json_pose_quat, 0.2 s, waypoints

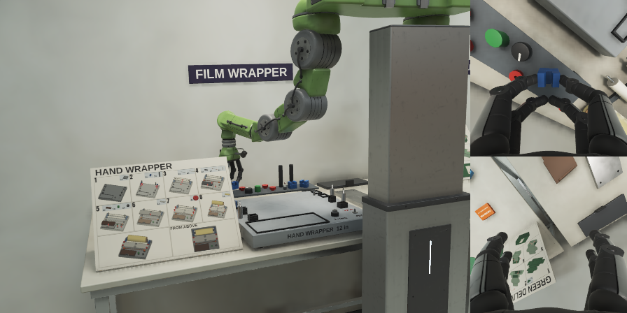R 498 -491 314, 0 0 -100, 56 83 0, 126, tips 18 -74 147, 18 74 147, -18 74 147, -18 -74 147. L 573 340 102, 0 0 -100, -53 85 0, 29, tips 18 22 146, 18 -23 146, -18 -8 142, -18 8 142. Base. Camera -983 779 462, 95 -28 -15, -29 -96 -4
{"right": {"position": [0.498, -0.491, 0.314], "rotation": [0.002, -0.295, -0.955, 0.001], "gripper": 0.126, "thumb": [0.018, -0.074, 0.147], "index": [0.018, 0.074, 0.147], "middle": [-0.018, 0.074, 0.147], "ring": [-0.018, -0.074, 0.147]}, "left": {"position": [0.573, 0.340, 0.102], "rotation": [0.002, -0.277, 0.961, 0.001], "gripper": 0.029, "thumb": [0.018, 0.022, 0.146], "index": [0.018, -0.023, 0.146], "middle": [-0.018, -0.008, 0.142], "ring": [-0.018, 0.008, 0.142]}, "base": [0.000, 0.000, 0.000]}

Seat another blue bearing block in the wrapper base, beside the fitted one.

{"left": {"position": [0.573, 0.340, 0.113], "rotation": [0.001, -0.277, 0.961, 0.001], "gripper": 0.014, "thumb": [0.018, 0.017, 0.145], "index": [0.018, -0.015, 0.144], "middle": [-0.018, -0.017, 0.145], "ring": [-0.018, 0.017, 0.145]}}
